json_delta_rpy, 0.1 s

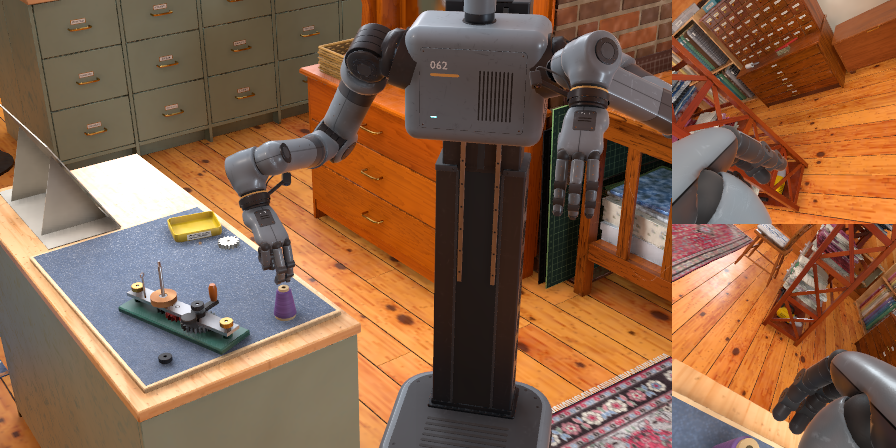R 381 -356 125, 0 0 -100, 75 66 0, 42, tips 16 17 124, 26 76 125, 6 76 125, -13 40 67. L 565 218 443, 0 1 -100, -100 1 0, 96, tips 17 13 122, 29 -106 123, 6 -107 125, -18 -107 121. Base. Camera 1977 253 1094, -85 -26 -45, -27 96 -3

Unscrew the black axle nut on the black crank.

{"right": {"position": {"x": 3.2, "y": -6.7, "z": 1.5}, "rotation": {"roll": 0.0, "pitch": 0.0, "yaw": -7.5}, "grip": 0.39, "thumb": {"thumb_x": 1.0, "thumb_y": 5.1, "thumb_z": -1.0}, "index": {"index_x": -0.1, "index_y": -3.0, "index_z": -1.0}, "middle": {"middle_x": 0.0, "middle_y": -3.1, "middle_z": -1.0}, "ring": {"ring_x": 0.2, "ring_y": 0.0, "ring_z": -1.1}}}
